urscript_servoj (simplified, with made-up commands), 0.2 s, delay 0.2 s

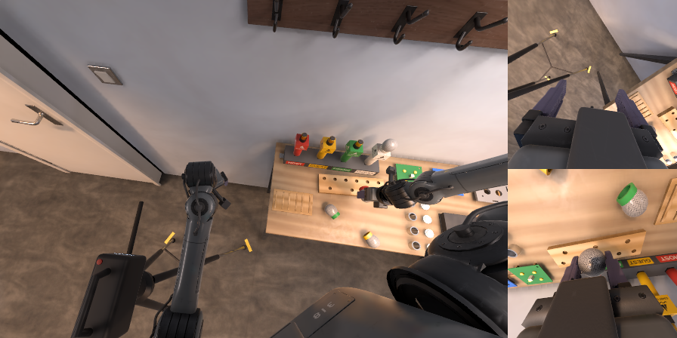R joints 10 91 -90 111 1 -27 -54, 148 -525 131, 19 -13 -97, 60 80 1, 46. L joints 15 -4 -39 90 12 -100 27, 462 -12 241, 12 0 -99, 0 -100 0, 94. Torso joints 709. Base. Camera 207 -30 967, 31 -19 -93, -53 -85 0
right: servoj([0.1766, 1.5948, -1.5652, 1.9295, 0.0103, -0.4692, -0.9389])
right: rq_move(130)
left: servoj([0.2674, -0.0720, -0.6763, 1.5778, 0.2147, -1.7398, 0.4658])
left: rq_move(0)
set_torso([0.709])
set_base([0.000, 0.000, 0.0000])

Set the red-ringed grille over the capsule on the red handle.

right: servoj([0.3286, 1.6334, -1.3931, 1.9561, -0.4982, -0.3198, -0.5140])
right: rq_move(140)
set_base([0.000, 0.000, -0.0002])
